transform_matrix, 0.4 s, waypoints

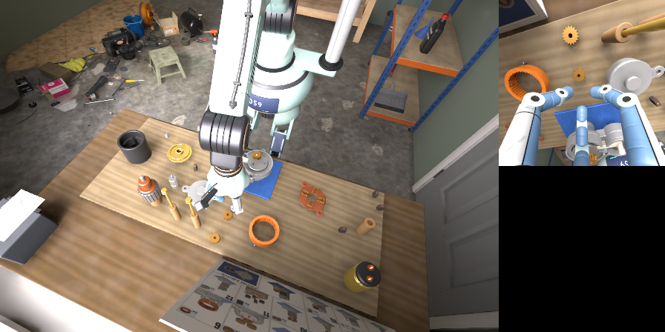R 525 79 877, -1 0 -100, -70 -72 1, 30, tips 0 -23 147, 20 12 147, -20 12 147. Base. Camera 782 206 1438, -54 -17 -82, -36 93 4
matrix: 0.717 -0.697 -0.012 0.525 -0.697 -0.717 0.004 0.079 -0.012 0.006 -1.000 0.877; gripper: 0.030; thumb: 0.000 -0.023 0.147; index: 0.020 0.012 0.147; middle: -0.020 0.012 0.147
base: 0.000 0.000 0.000

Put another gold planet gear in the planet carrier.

matrix: 0.713 -0.701 0.005 0.547 -0.701 -0.713 0.004 0.078 0.001 -0.006 -1.000 0.853
